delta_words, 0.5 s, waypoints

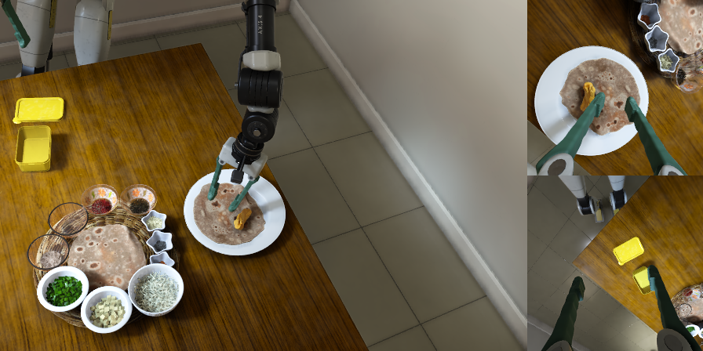R -513 955 1067, 0 100 0, 98 0 -19, 124. L 56 1130 763, -23 95 -19, -90 -14 41, 41. Camera 1202, 11 80 59, 99 -13 0

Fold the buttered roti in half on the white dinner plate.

R right 0 tipaway 0 L left 51 down 10 away 23 tipaway 17 cw 2 tipleft 1
